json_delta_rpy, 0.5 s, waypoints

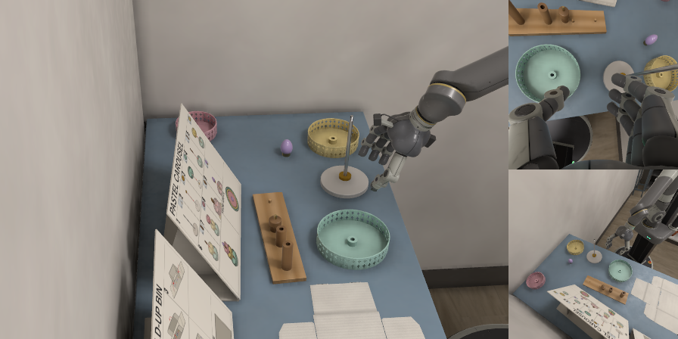R 531 36 168, 48 -3 -88, 28 -94 19, 71, tips 0 -55 176, 30 40 178, 0 39 178, -30 39 178. Base. Camera 351 1480 1245, 26 -75 -61, -94 -34 1

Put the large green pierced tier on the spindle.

{"arm": {"position": {"x": -24.9, "y": 90.1, "z": 14.4}, "rotation": {"roll": -8.8, "pitch": 11.0, "yaw": 11.3}, "grip": 0.24, "thumb": {"thumb_x": 0.0, "thumb_y": 21.6, "thumb_z": 0.1}, "index": {"index_x": 0.0, "index_y": -15.6, "index_z": 0.0}, "middle": {"middle_x": 0.0, "middle_y": -15.6, "middle_z": 0.0}, "ring": {"ring_x": 0.0, "ring_y": -15.6, "ring_z": 0.0}}}
